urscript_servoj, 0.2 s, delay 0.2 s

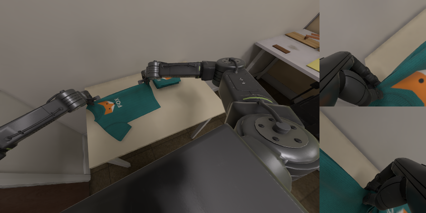R joints 71 45 -87 98 35 -58 66, 605 -175 104, 11 0 -99, 99 4 11, 0, tips 13 31 105, 19 43 106, 2 42 107, -10 38 102, -23 40 92. L joints 72 42 -90 101 32 -65 76, 591 153 105, 11 1 -99, -99 -4 -11, 2, tips 12 -29 105, 18 -43 106, 4 -43 106, -11 -39 102, -23 -40 92. Torso joints 692. Base. Camera 117 -31 598, 48 -24 -84, -44 -90 0
servoj([1.2320, 0.7816, -1.5243, 1.7065, 0.6114, -1.0084, 1.1550]) # right
rq_move(255) # right
set_thumb([0.013, 0.031, 0.105]) # right
set_index([0.019, 0.043, 0.106]) # right
set_middle([0.002, 0.042, 0.107]) # right
set_ring([-0.010, 0.038, 0.102]) # right
set_little([-0.023, 0.040, 0.092]) # right
servoj([1.2555, 0.7369, -1.5702, 1.7647, 0.5556, -1.1272, 1.3231]) # left
rq_move(250) # left
set_thumb([0.012, -0.029, 0.105]) # left
set_index([0.018, -0.043, 0.106]) # left
set_middle([0.004, -0.043, 0.106]) # left
set_ring([-0.011, -0.039, 0.102]) # left
set_little([-0.023, -0.040, 0.092]) # left
set_torso([0.692])
set_base([0.000, 0.000, 0.0000])

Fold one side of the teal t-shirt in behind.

servoj([1.3039, 0.7997, -1.5062, 1.7582, 0.6160, -1.0531, 1.1733]) # right
set_thumb([0.017, 0.068, 0.084]) # right
set_index([0.015, 0.021, 0.094]) # right
set_middle([0.005, 0.030, 0.100]) # right
servoj([1.3152, 0.7570, -1.5283, 1.7922, 0.5769, -1.1425, 1.2818]) # left
rq_move(255) # left
set_thumb([0.017, -0.064, 0.085]) # left
set_index([0.016, -0.022, 0.095]) # left
set_middle([0.004, -0.033, 0.100]) # left
set_ring([-0.010, -0.039, 0.102]) # left
set_base([0.000, 0.000, 0.0001])
